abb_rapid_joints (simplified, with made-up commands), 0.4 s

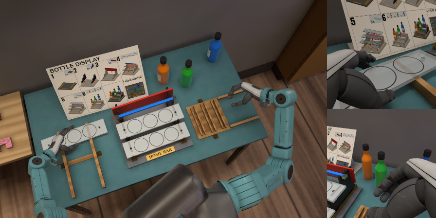R joints 9 45 35 100 85 -90 9, 424 -429 270, 1 64 -77, 100 -1 0, 21, tips 15 29 125, 21 64 125, 5 64 125. L joints 42 34 -36 44 111 -49 -37, 572 278 29, -6 -64 -77, -98 20 -8, 71, tips 21 -40 123, 24 -129 111, 4 -124 122. Torso joints 314. Base. Camera 32 51 1493, 35 -15 -93, -37 -93 1
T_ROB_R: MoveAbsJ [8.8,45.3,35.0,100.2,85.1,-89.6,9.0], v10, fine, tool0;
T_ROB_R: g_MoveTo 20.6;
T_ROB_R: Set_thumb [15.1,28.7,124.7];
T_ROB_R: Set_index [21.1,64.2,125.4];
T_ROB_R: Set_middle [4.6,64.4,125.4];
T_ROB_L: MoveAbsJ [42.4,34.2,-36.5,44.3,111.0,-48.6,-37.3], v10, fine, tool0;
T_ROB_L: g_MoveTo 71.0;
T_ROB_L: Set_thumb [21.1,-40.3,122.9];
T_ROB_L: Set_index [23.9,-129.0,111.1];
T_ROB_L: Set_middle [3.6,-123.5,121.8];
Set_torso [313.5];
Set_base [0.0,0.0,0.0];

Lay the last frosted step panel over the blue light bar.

T_ROB_R: MoveAbsJ [8.7,45.3,35.2,100.3,85.1,-89.7,9.0], v10, fine, tool0;
T_ROB_R: g_MoveTo 20.1;
T_ROB_R: Set_thumb [15.3,28.7,124.8];
T_ROB_R: Set_index [21.6,64.3,124.8];
T_ROB_R: Set_middle [4.7,63.6,124.6];
T_ROB_L: MoveAbsJ [42.0,36.7,-38.1,49.5,110.6,-47.3,-33.0], v60, fine, tool0;
T_ROB_L: g_MoveTo 56.3;
T_ROB_L: Set_thumb [20.0,-52.2,119.3];
T_ROB_L: Set_middle [4.1,-112.4,125.5];
